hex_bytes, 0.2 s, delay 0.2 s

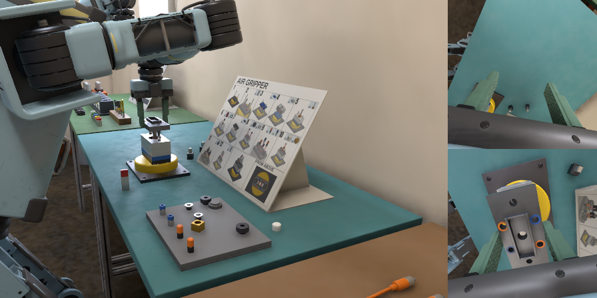R -205 232 1099, 0 100 1, 90 0 44, 58. L -342 76 1414, 1 100 0, 70 0 72, 68. Base. Camera 381, 0 28 96, 100 1 0

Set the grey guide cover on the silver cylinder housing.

80080080080080080090F800800800800800800624800800800
